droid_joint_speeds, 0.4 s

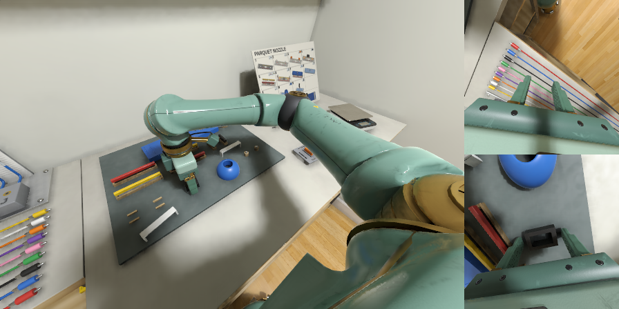R joints 99 31 -81 106 125 -119 33, 512 -114 30, 0 -1 -100, -99 15 0, 76. L joints 148 71 -114 115 149 -121 107, 459 354 159, 1 0 -100, -39 92 -1, 43. Torso joints 169. Base. Head -37 44. Camera 213 -49 403, 57 -43 -70, -60 -80 0

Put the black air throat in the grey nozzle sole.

[0.00, 0.00, 0.00, 0.00, 0.01, 0.00, 0.00, 0.59, 0.00, 0.00, 0.00, 0.00, 0.00, 0.00, 0.00, 0.61, 0.000, 0.000, 0.000, 0.000, 0.00, 0.00]
